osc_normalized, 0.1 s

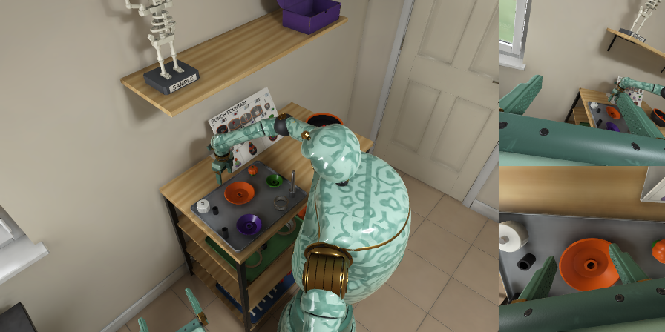R 540 -369 110, 1 1 -100, -25 -97 -1, 76. L 382 420 499, 70 -71 -7, -69 -70 16, 110. Base. Camera 70 692 1289, 22 -68 -70, -96 -27 -4

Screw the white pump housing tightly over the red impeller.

[0.002, 0.001, -0.003, 0.000, 0.000, 0.000, -0.39, 0.000, 0.000, 0.000, 0.000, 0.000, 0.000, -1.00, 0.078, 0.132, 0.000]
